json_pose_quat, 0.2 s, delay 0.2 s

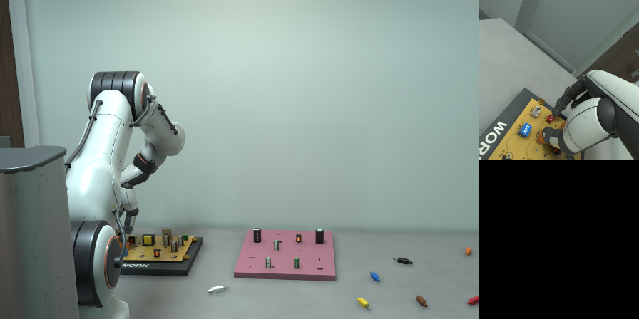R 710 184 69, -1 3 -100, -7 100 4, 11, tips 31 42 177, 30 92 178, 8 57 91, -14 53 83, -30 54 77. Base. Camera -658 -344 593, 96 14 -23, 13 -99 -3
{"arm": {"position": [0.710, 0.184, 0.069], "rotation": [0.004, 0.034, -0.999, -0.018], "gripper": 0.011, "thumb": [0.031, 0.042, 0.177], "index": [0.030, 0.092, 0.178], "middle": [0.008, 0.057, 0.091], "ring": [-0.014, 0.053, 0.083], "little": [-0.030, 0.054, 0.077]}, "base": [0.000, 0.000, 0.000]}

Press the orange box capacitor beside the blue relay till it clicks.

{"arm": {"position": [0.709, 0.183, 0.048], "rotation": [0.004, 0.036, -0.999, -0.021], "gripper": 0.021, "thumb": [0.028, 0.031, 0.179], "middle": [0.008, 0.058, 0.091], "ring": [-0.014, 0.054, 0.083], "little": [-0.029, 0.053, 0.078]}}
